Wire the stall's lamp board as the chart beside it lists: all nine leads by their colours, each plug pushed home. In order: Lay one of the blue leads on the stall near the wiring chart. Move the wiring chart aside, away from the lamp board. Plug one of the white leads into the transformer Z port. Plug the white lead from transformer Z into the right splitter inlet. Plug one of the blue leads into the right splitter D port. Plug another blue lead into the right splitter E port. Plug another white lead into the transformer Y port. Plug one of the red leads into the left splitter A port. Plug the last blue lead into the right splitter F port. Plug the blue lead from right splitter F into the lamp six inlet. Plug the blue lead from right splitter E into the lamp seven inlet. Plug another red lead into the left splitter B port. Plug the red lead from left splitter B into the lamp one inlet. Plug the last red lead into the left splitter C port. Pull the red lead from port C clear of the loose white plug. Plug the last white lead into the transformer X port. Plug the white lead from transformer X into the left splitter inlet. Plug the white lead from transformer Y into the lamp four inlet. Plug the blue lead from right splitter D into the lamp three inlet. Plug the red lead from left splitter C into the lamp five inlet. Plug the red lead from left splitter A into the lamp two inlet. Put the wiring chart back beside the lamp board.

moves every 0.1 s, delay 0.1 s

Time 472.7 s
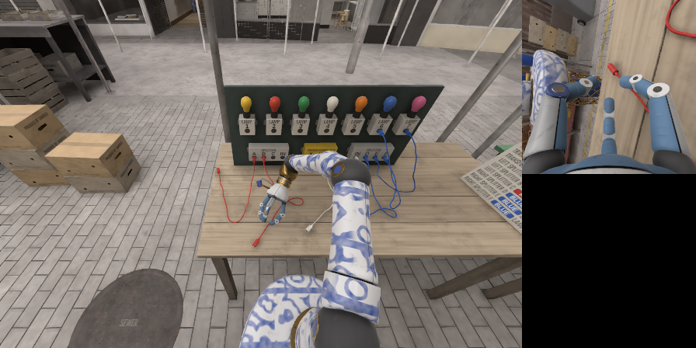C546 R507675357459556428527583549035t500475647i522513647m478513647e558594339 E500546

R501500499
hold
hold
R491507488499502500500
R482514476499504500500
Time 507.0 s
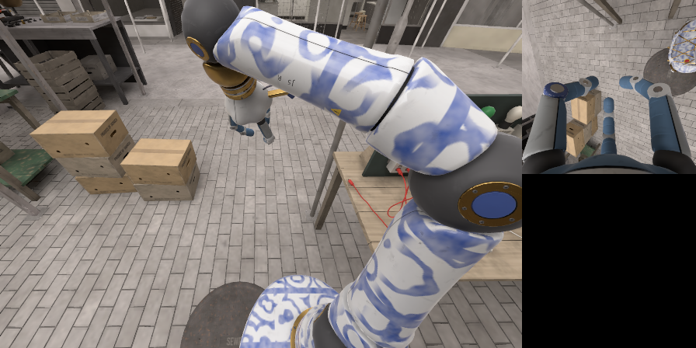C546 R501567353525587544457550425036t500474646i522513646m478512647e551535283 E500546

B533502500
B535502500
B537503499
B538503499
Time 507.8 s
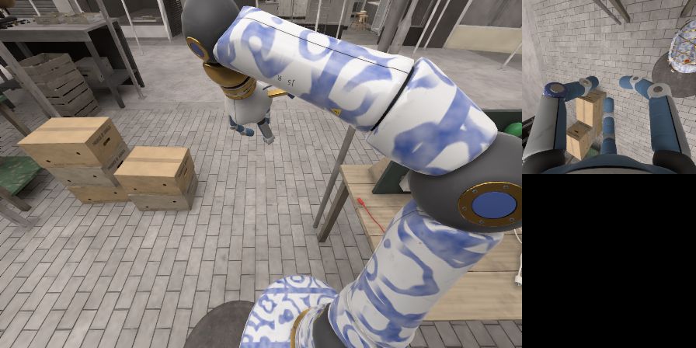C546 R501567353525587544457550425036t500474646i522513646m478512647e551535285 E500546

B545503500
B546503500
B547503500
B548504500
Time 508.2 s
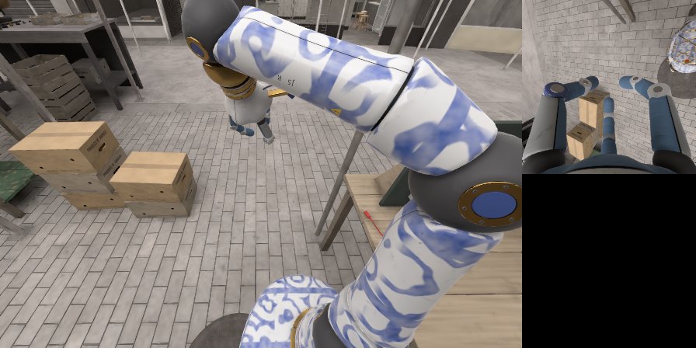C545 R501567353525587544457550425036t500474646i522513646m478512647e551535285 E500546

B549504500
B550504500
B551503500
B551503500
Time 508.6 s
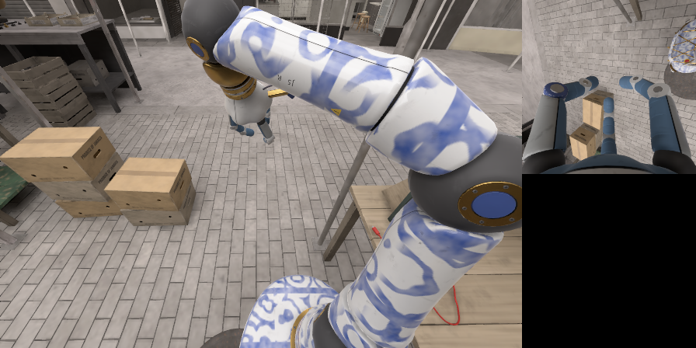C546 R501567353525587544457550425036t500474646i522513646m478512647e551535285 E500546

B552504500
B553504499
B553504499
B553504500
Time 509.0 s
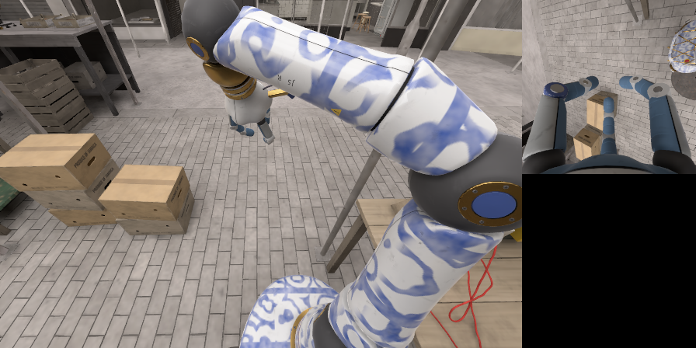C546 R501567353525587544457550425036t500474646i522513646m478512647e551535282 E500546

B554504500
B554503500
B554504500
B554504500
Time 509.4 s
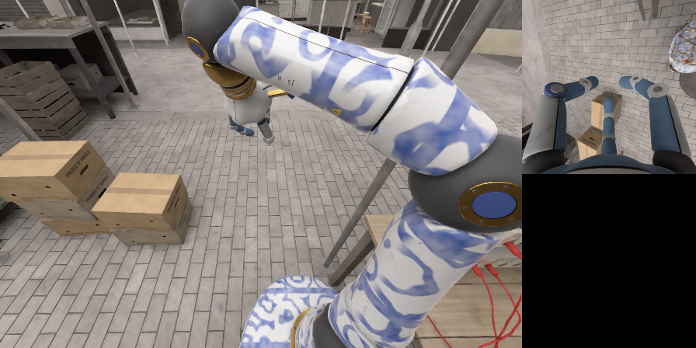C546 R501567353525587544457550425036t500474646i522513646m478512647e551535285 E500546

B554504500
B553504500
B553504500
B553503500
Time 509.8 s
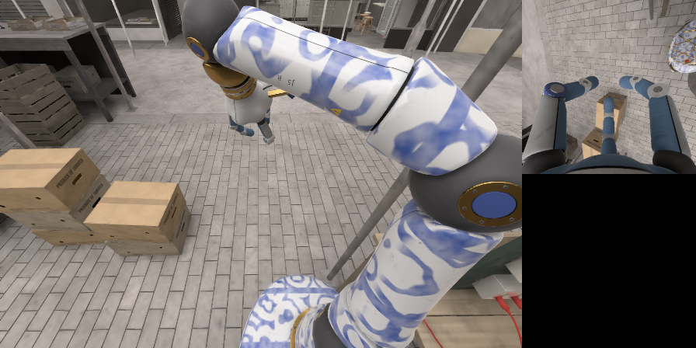C546 R501567353525587544457550425036t500474646i522513646m478512647e551535283 E500546

B553503500
B552504500
B551504500
B550504499
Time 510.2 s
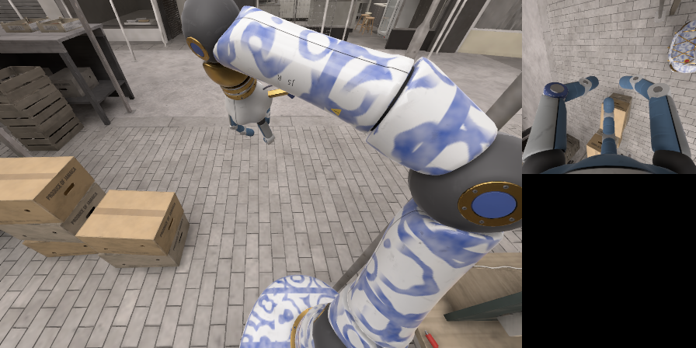C546 R501567353525587544457550425036t500474646i522513646m478512647e551535283 E500546

B550503499
B549503500
B548504500
B547504500
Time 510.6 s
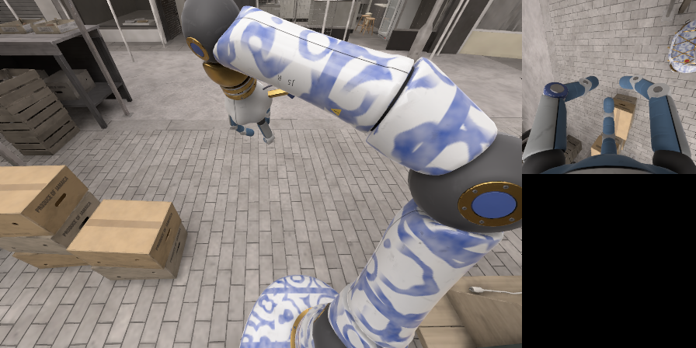C546 R501567353524587544457550425036t500474646i522513646m478512647e551535283 E500546

B547503500
B545503500
B544503500
B542503500
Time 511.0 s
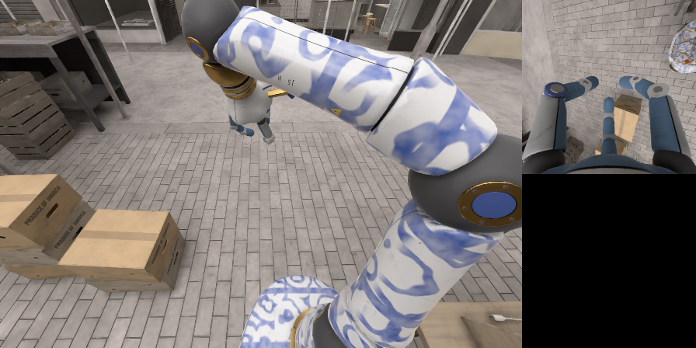C546 R501567353525587544457550425036t500474646i522513646m478512647e551535283 E500546

B541503500
B540503500
B539503500
B537503500
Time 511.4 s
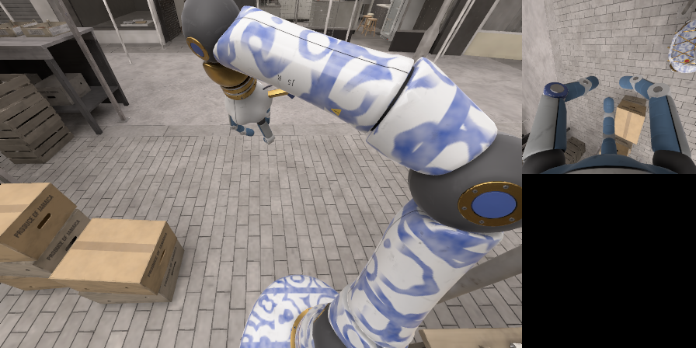C546 R501567353525587544457550425036t500474646i522513646m478512647e551535285 E500546

B535502500
B533502500
B531502500
B530502500
